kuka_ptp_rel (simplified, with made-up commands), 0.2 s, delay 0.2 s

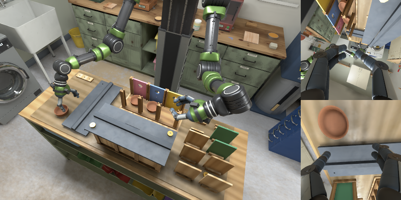R joints 19 29 68 18 -63 156, 679 -393 103, -2 5 -100, -100 -4 2, 103, tips 0 -60 145, 12 59 147, -12 59 147. L joints 20 41 82 54 -103 -161, 635 235 378, -29 -76 -58, 95 -18 -25, 21, tips 0 20 146, 12 -18 146, -12 -19 146. Torso joints 746. Base. Camera 1062 286 936, -58 -23 -78, -41 91 4

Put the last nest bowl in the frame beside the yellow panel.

R: PTP_REL {A1 0.87, A2 3.28, A3 -6.78, A4 0.14, A5 3.77, A6 0.84}
R: GRIP(103.1)
L: PTP_REL {A1 0.04, A2 -0.04, A3 0.11, A4 0.04, A5 -0.05, A6 0.03}
L: GRIP(21.3)
